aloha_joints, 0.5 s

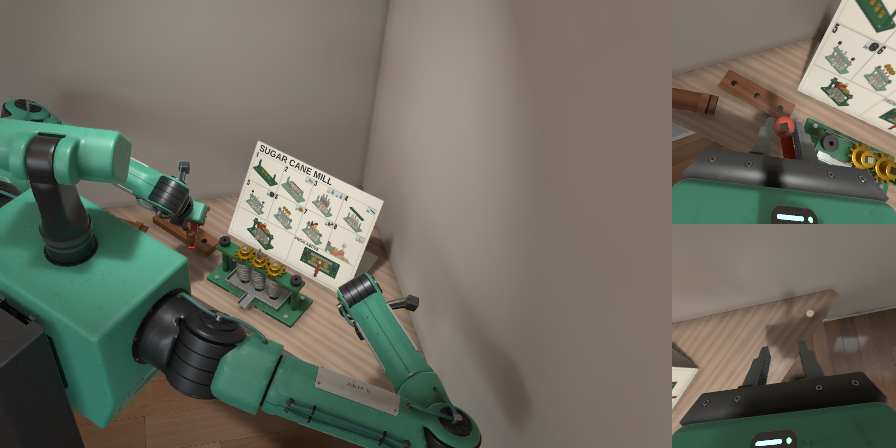R joints 57 71 -77 125 -134 86 103, 488 -402 173, 29 -30 -91, -72 -69 0, 41. L joints 73 46 -99 123 -144 84 100, 542 199 162, 51 15 -85, 27 -96 -1, 29. Torso joints 744. Base. Camera -395 -699 1443, 63 33 -71, 54 -84 8
[1.280, 0.795, -1.727, 2.140, -2.508, 1.468, 1.752, 0.26, 0.991, 1.245, -1.339, 2.184, -2.330, 1.504, 1.799, 0.38, 0.744, 0.000, 0.000, 0.000]

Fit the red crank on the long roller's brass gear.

[1.357, 0.603, -1.717, 2.106, -2.430, 1.393, 1.548, 0.00, 0.991, 1.245, -1.339, 2.185, -2.330, 1.504, 1.800, 0.38, 0.744, 0.000, 0.000, 0.000]
